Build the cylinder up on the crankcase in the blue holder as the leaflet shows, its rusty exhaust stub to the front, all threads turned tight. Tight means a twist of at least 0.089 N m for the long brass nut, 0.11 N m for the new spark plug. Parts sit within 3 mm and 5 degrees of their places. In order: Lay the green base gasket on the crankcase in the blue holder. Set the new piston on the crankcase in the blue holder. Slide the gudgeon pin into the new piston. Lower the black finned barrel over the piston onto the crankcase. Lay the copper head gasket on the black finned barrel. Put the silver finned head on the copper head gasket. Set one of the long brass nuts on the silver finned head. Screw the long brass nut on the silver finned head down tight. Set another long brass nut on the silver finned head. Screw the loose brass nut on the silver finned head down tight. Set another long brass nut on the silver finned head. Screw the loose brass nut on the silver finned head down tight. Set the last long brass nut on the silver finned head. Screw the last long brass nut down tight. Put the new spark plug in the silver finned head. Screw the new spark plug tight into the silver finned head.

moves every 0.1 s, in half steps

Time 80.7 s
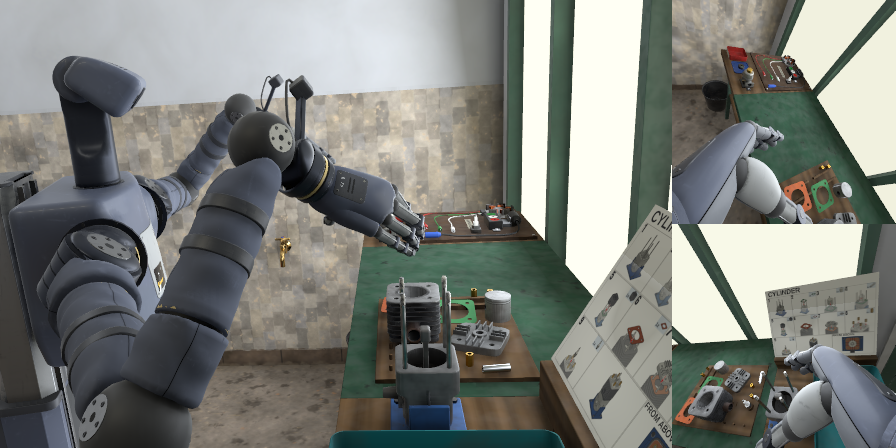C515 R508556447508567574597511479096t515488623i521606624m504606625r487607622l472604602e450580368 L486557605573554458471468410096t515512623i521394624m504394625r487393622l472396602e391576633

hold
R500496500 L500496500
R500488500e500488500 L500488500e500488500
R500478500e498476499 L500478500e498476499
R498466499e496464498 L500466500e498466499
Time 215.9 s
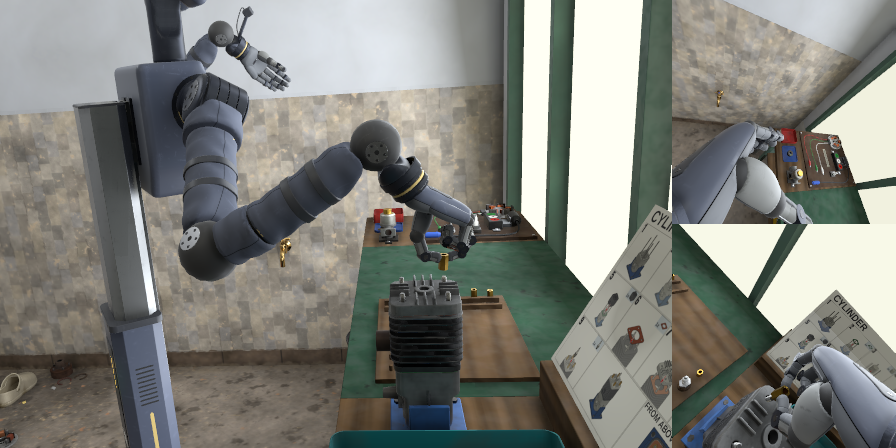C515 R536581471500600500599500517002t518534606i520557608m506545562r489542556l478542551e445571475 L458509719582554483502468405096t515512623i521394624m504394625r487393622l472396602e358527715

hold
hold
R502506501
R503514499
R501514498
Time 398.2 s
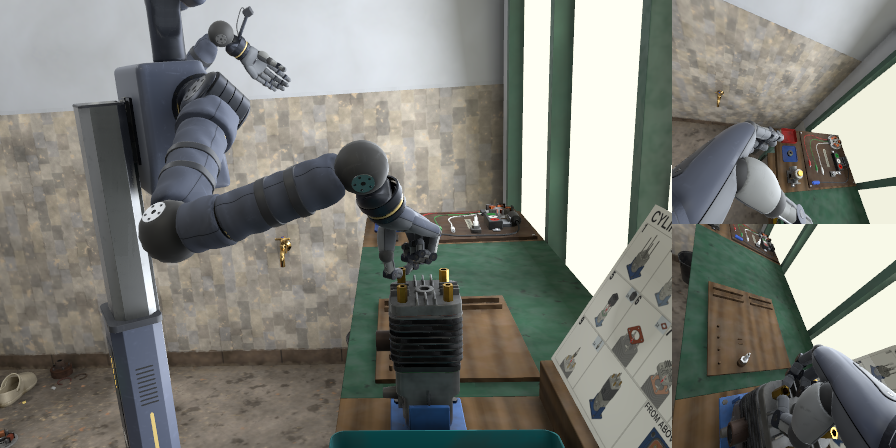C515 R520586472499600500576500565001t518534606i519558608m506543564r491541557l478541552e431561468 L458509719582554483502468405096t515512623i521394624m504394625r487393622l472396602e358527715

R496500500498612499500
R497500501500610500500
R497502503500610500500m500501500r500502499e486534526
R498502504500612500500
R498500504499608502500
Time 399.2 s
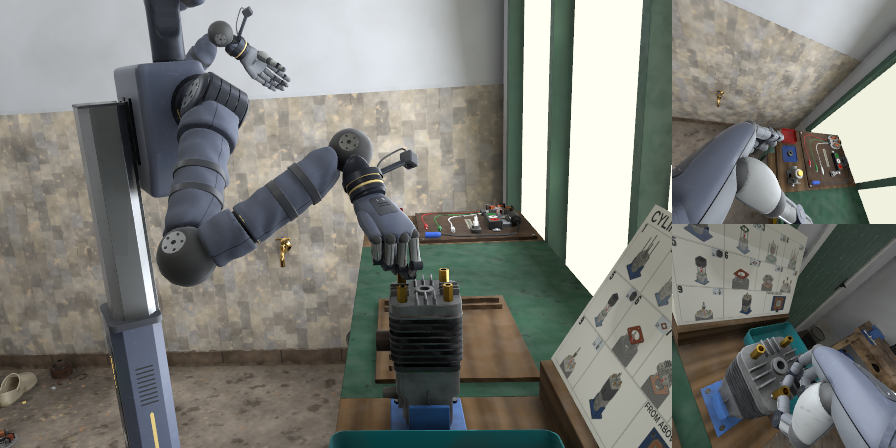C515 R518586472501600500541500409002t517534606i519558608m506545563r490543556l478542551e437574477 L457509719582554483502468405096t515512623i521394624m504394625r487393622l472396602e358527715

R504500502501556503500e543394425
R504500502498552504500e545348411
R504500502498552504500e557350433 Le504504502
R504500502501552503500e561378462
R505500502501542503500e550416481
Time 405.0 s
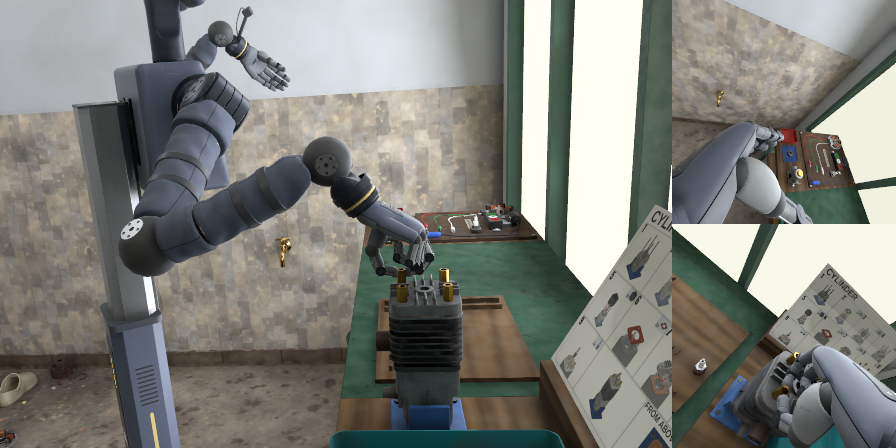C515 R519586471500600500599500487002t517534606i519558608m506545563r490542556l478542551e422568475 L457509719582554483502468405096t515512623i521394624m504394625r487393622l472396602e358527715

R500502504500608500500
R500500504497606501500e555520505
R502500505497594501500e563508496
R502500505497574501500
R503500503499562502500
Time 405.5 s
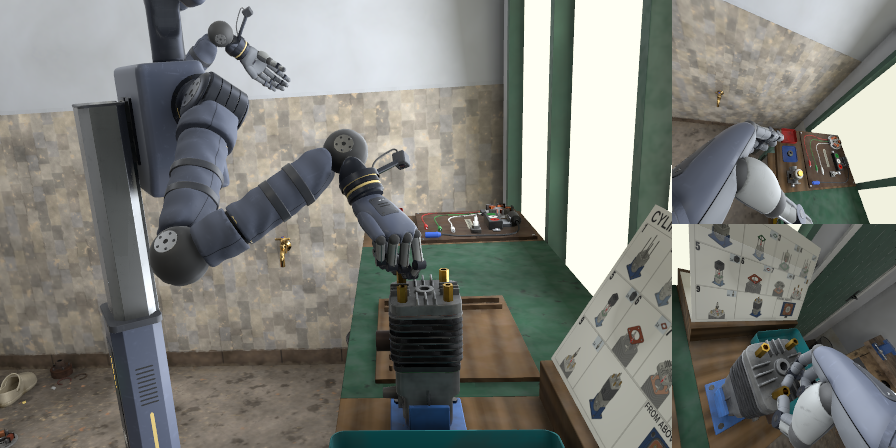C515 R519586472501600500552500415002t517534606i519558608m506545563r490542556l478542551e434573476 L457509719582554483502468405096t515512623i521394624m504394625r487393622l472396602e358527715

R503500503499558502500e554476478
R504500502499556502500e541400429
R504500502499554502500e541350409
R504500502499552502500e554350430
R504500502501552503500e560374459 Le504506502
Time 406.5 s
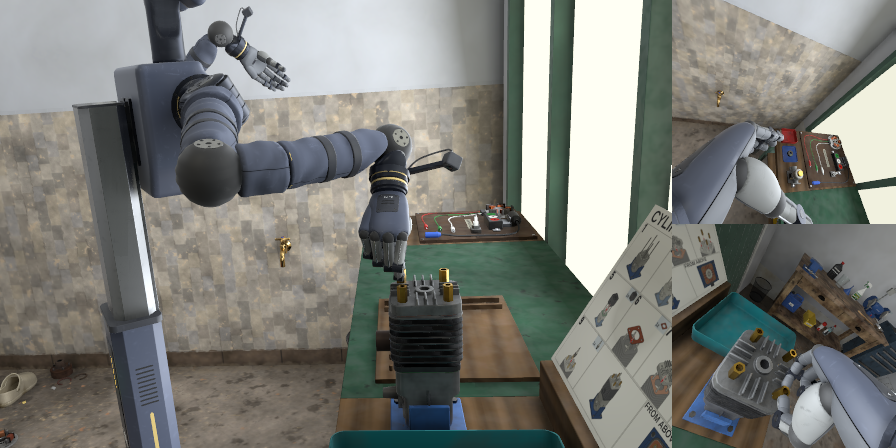C515 R518586473500600500483500402002t517534606i519558608m506545563r490542556l478542551e452538459 L457509719582554483502468405096t515512623i521394624m504394625r487393622l472396602e359528715

Rt502505498i501495497
R504500500500488500500t500501500i500499500
R504500500502450501500t500498500i500501500e455526502
R505502498501410503500t500497501i500503500e412564510
R502502496500396500500t500496500i500504499e393574522
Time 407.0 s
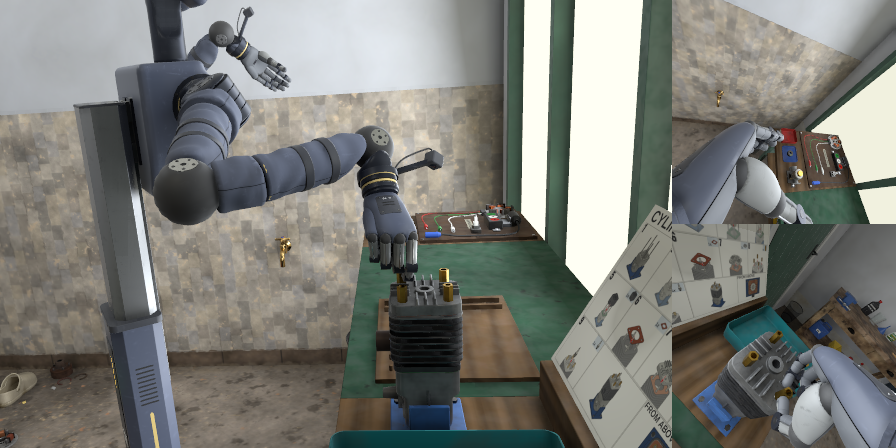C515 R519587472500600501527501404006t517532606i519561608m506545563r490542556l478542551e443544460 L458509719582555483502468405096t515512623i521394624m504394625r487393622l472396602e359528715

R499500497498396499500t500496500e393562528
R498498499498394499500
R502500501498390499500t500499500i499502501m500500501r500500501l500500501
R503500499500396500500t500501500i499501500m500499505r500500503l501498503
R503500497501404498500m500500506r500499503l500499503
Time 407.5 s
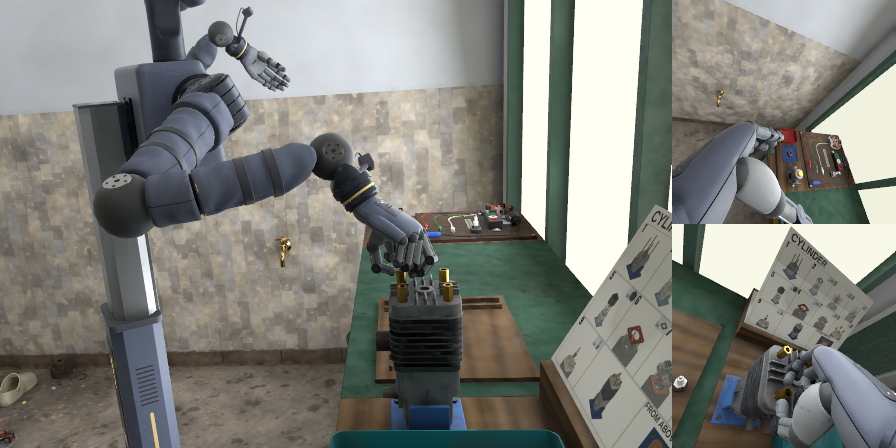C515 R519586472499600500595501468010t517529606i518564608m506544566r490542558l478541553e419549465 L457509719582554483502468405096t515512623i521394624m504394625r487393622l472396602e358527715

R503500497501410498500t501501500m500500506r500498506l501498505e479478497
R503500499501414498500m500500506l500499503e506516505
R503498499501414498500m500499505r500500504e531554514
R502500501500408500500r500500502l500500502e555572519
R503502503500400500500r500500502e581564515
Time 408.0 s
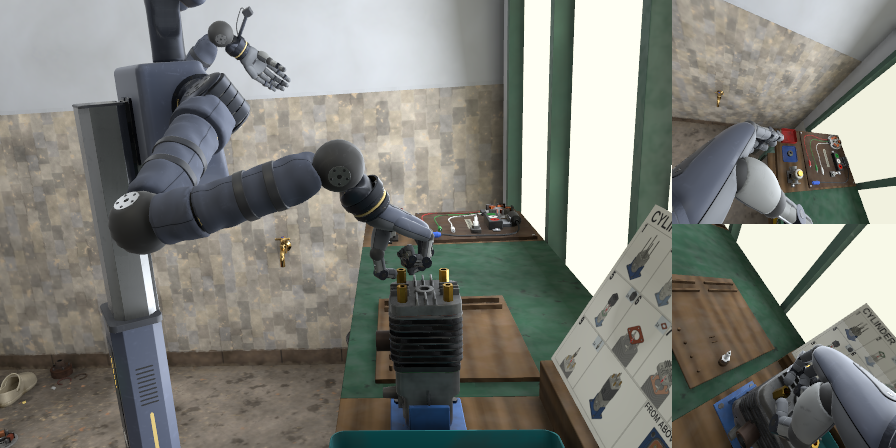C515 R520587472500600500587500549009t518530606i518564608m506543574r490541564l478539557e423556467 L457509719582554483502468405096t515512623i521394624m504394625r487393622l472396602e359527715

R503500503500392500500r500500502e590524499
R503500503500388500500l501500502
R501500503500388500500r500500501
R499500502500390500500e585436473
R499498502498390499500
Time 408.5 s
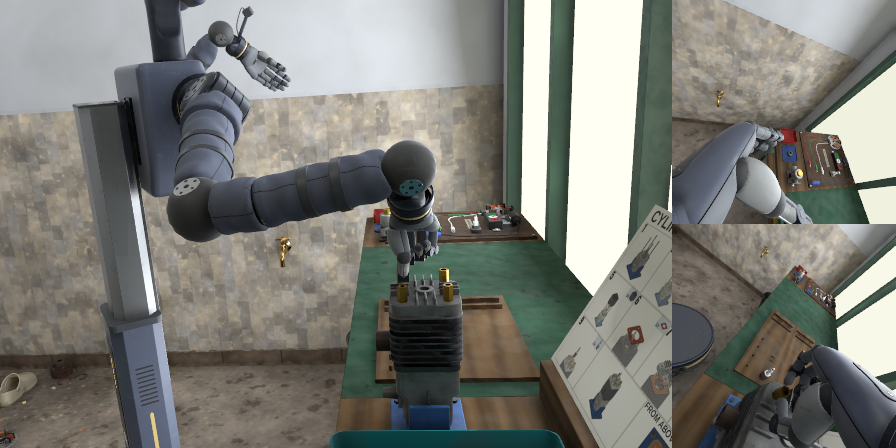C515 R520587473500600500502500600009t518530606i518564608m506543574r490541566l479539560e446551463 L458509719582554483502468405096t515512623i521394624m504394625r487393622l472396602e358527715

R499500502497388501500
R501500503500388500500
R499498502500390500500e567432498
R497498501500420500500e544438496
R497500501500464500500
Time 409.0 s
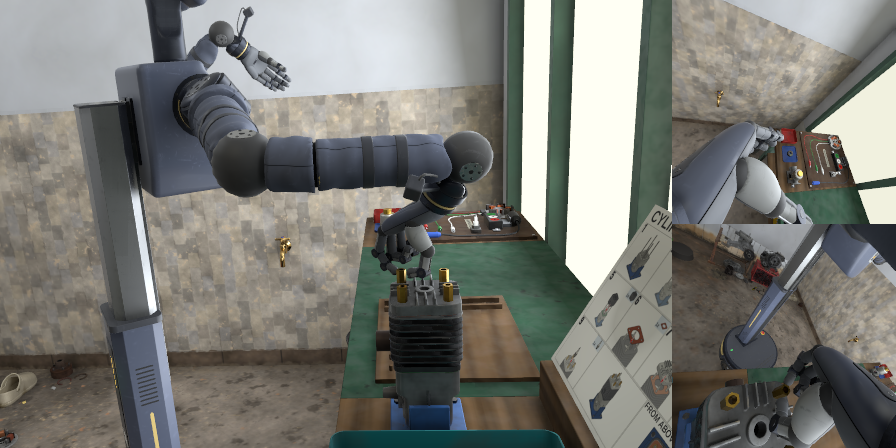C515 R520587473500600500424500565009t518530606i518564608m506543574r490541566l479539560e464535462 L458509719582555483502468405096t515512623i521394624m504394625r487393622l472396602e358527715

R497500501500492500500
R500500500
hold
hold
hold
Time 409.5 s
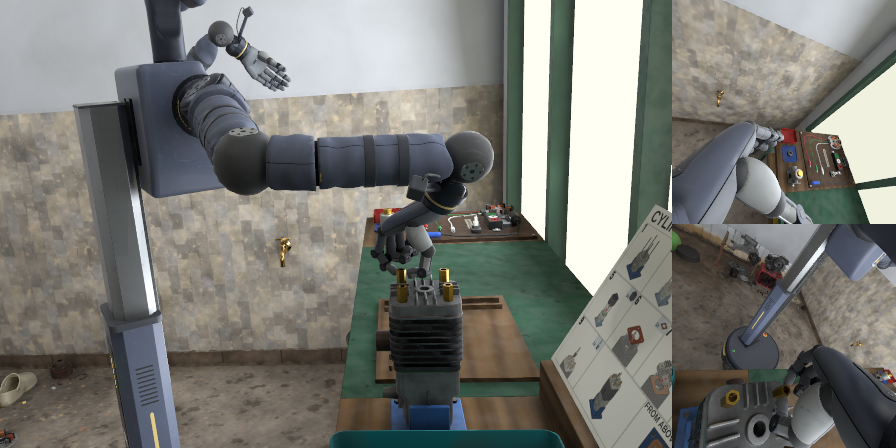C515 R520587473500600500423500564009t518530606i518564608m506543574r490541566l479539560e465535462 L458509719582554483502468405096t515512623i521394624m504394625r487393622l472396602e359528715

Rt500505500i501495500
hold
Ri501495500
Ri499500500
Rt500499499i500498499
Rt501502498i501495497m500500498r500500498l500500498
Rt501506496i502491495m500500497r500500497
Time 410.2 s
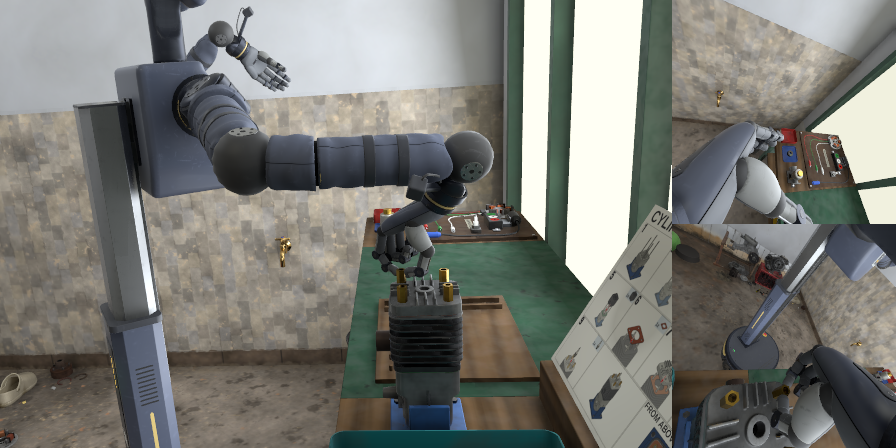C515 R520587474500600500423500564002t518534605i518559607m506543573r490541565l479539559e465535462 L458509719582554483502468405096t515512623i521394624m504394625r487393622l472396602e359528715

Rm500500497r500500497l501500497
R501500498500510500500t500507497i501491496m500500497r500500497
R501500498500550500500m500500497r500500497l501500498
R502500496500590500500m500500497r500500497l500500498e450538495
R502500496500608500500i502491496m500500497r500500497l500500498
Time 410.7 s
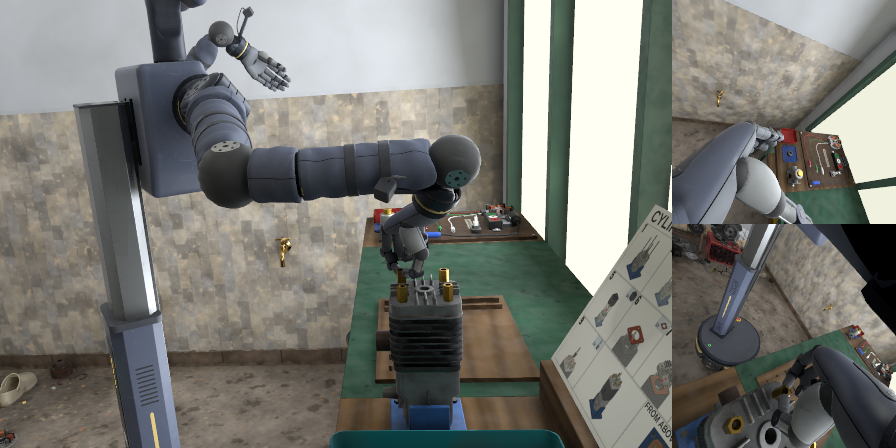C515 R520587473500600500460500591001t518535605i518559608m507543568r490540561l479539555e459539461 L458509719582554483502468405096t515512623i521394624m504394625r487393622l472396602e359527715

R502500496500612500500m500500497r500500497l500500498e417548499
R500500496500612500500
R499500497498612499500t501508496m500500497r500501498l500501498e411570521
R499502497498612499500e417586537
R498502499501610498500e424578542
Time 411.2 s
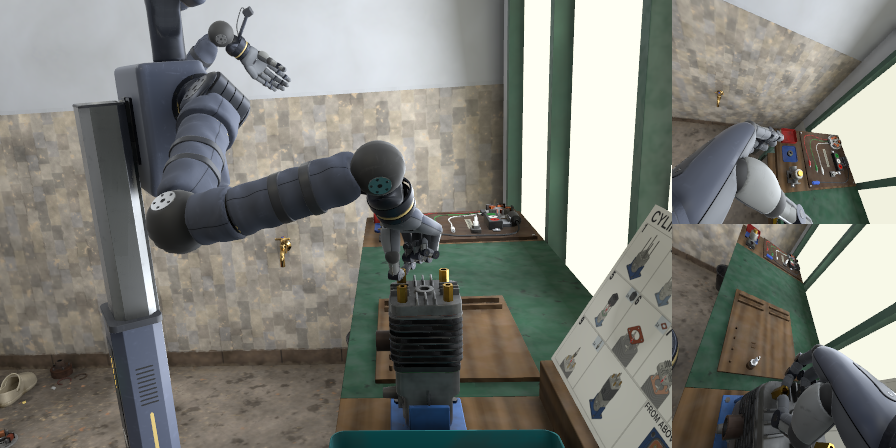C515 R520587472500600500559500580002t518534606i519558608m507543564r491541558l479540552e437556465 L458509719582554483502468405096t515512623i521394624m504394625r487393622l472396602e358527715

R498502499500610500500m500502499r499501499l500501499
R497502501500612500500
R497502501498612499500e448536533
R497502503497610501500r500501499l500501499
R498502504499610502500
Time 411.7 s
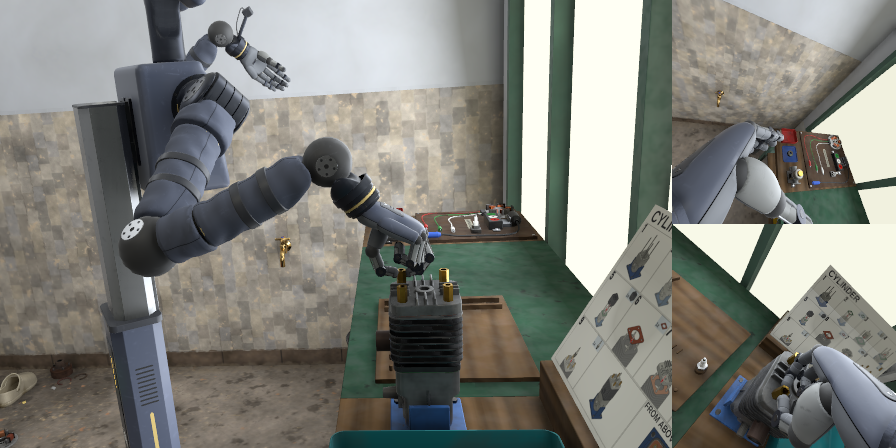C515 R519587471499600500599501489002t517534606i519558608m507545563r490542556l478542551e422567474 L457509719582554483502468405096t515512623i521394624m504394625r487393622l472396602e358527715

R498502504500610500500
R500502504498608499500
R502500505497602501500e561516501
R502500505499584502500
R503500503499568502500
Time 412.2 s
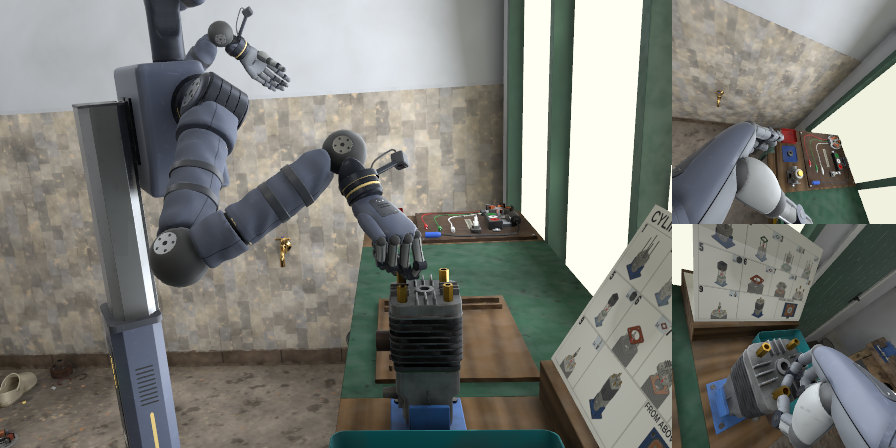C515 R519587472501600501553500415002t517534606i519558608m507545563r490542556l478542551e432574477 L457509719582554483502468405096t515512623i521394624m504394625r487393622l472396602e358527715

R503500503498560504500e561502497
R504500502499556502500e548450458
R505500502499554502500e539378414
R504500502499552502500e544344412
R504500502499552502500e557352438
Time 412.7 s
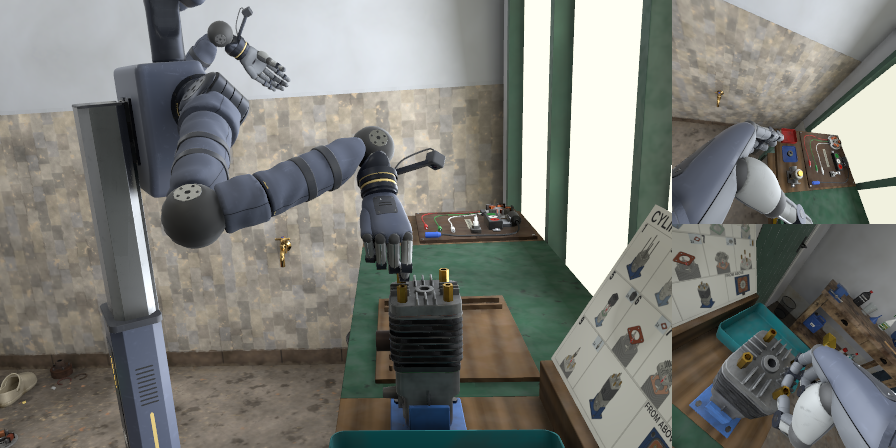C515 R518587472502600500504500400002t517534606i519558608m507545563r490542556l478542551e444554464 L457509719582554483502468405096t515512623i521394624m504394625r487393622l472396602e358527715

R504500502500552504500e562382465
R504500502500536504500e546428486 Le504504502
hold
hold
R504500500500500500500t503508497r500501500
